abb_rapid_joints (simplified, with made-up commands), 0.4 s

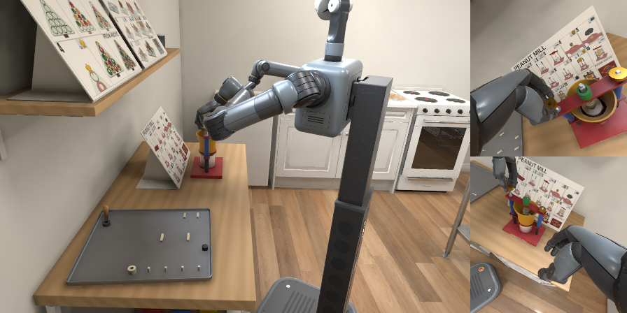R joints 24 72 -20 116 88 -73 13, 514 -256 273, -32 13 -94, 83 51 -21, 40, tips 17 18 124, 26 75 125, 6 75 124, -15 75 121. L joints 53 36 -63 113 26 -107 106, 560 56 249, 5 -3 -100, -83 -56 -2, 21, tips 17 -26 123, 25 -64 125, 6 -62 124, -14 -43 56. Torso joints 840. Base. Camera -257 1271 739, 44 -81 -40, -87 -49 3
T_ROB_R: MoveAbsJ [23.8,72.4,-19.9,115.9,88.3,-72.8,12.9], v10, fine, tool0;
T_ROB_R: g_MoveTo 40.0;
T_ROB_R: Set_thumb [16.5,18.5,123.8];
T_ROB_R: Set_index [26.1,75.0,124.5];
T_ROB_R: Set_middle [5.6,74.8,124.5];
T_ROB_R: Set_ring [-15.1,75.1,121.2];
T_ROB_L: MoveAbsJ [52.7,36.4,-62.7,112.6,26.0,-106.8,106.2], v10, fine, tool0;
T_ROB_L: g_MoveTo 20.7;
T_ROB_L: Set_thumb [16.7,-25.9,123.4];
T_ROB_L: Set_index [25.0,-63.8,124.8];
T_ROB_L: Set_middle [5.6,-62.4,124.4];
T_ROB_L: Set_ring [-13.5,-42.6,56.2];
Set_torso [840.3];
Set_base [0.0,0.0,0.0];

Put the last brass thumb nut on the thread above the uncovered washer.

T_ROB_R: g_MoveTo 39.9;
T_ROB_R: Set_thumb [16.6,18.2,123.9];
T_ROB_R: Set_index [26.0,75.5,124.7];
T_ROB_R: Set_middle [5.6,74.5,124.2];
T_ROB_R: Set_ring [-15.5,75.5,121.2];
T_ROB_L: MoveAbsJ [53.1,35.6,-63.3,111.4,26.3,-107.4,105.8], v20, fine, tool0;
T_ROB_L: g_MoveTo 5.7;
T_ROB_L: Set_thumb [18.6,-41.8,119.4];
T_ROB_L: Set_index [24.0,-52.9,121.3];
T_ROB_L: Set_middle [5.6,-57.7,122.1];
T_ROB_L: Set_ring [-13.4,-42.7,56.1];
